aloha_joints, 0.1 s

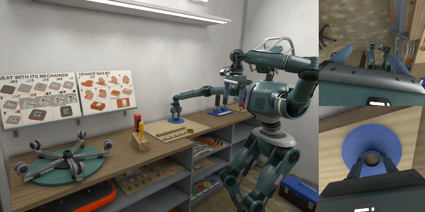R joints 69 65 -91 34 101 -72 34, 419 -672 807, -1 0 -100, -92 -40 1, 57. L joints 144 38 -120 91 130 -98 44, 431 213 1202, 0 0 -100, 0 -100 0, 110. Torso joints 382. Base. Camera 1028 1051 1408, -24 -94 -25, -97 25 1
[2.517, 0.667, -2.097, 1.584, 2.271, -1.703, 0.766, 1.00, 1.212, 1.132, -1.588, 0.595, 1.766, -1.263, 0.596, 0.52, 0.382, 0.000, 0.000, 0.000]

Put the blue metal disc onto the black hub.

[2.518, 0.670, -2.098, 1.586, 2.271, -1.703, 0.766, 1.00, 1.251, 1.168, -1.586, 0.662, 1.736, -1.287, 0.632, 0.43, 0.382, 0.000, 0.000, 0.000]
